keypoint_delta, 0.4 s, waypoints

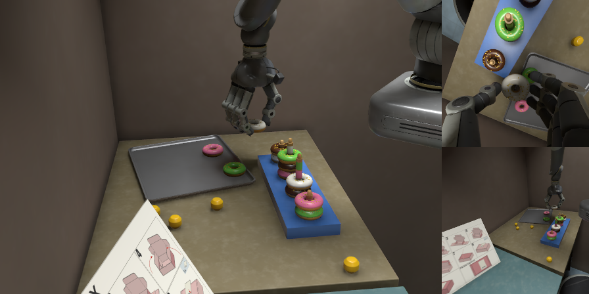R 72 482 1252, -1 100 0, -84 -1 -55, 56, tips 0 -40 176, 30 37 178, 0 39 178, -30 36 178. Camera 629, -1 40 91, 100 3 0

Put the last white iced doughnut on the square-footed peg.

R561471431489499492516500506t500502500i500500500m500496499r500499500
